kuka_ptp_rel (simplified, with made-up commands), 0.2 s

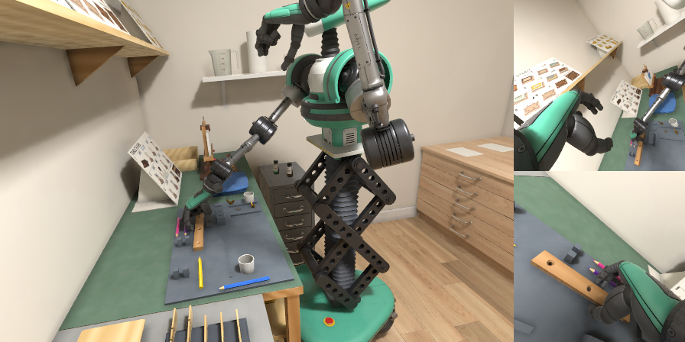R joints 49 -1 -68 58 8 -64 66, 552 75 784, 0 1 -100, 100 -3 0, 41, tips 15 19 124, 24 74 125, 6 74 125, -10 40 66, -22 39 60. L joints 30 59 41 120 117 -98 -8, 300 303 1326, 30 -40 -87, -51 70 -50, 57, tips 15 -11 124, 23 -83 126, 6 -82 126, -10 -40 66, -21 -39 59. Torso joints 318. Base. Camera 488 1039 1315, -16 -93 -34, -98 19 -8

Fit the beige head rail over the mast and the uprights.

R: GRIP(32.4)
R: SET_thumb({thumb_x 0.0, thumb_y 5.1, thumb_z 0.0})
R: SET_index({index_x 0.0, index_y -5.5, index_z 0.0})
R: SET_middle({middle_x 0.0, middle_y -4.7, middle_z 0.0})
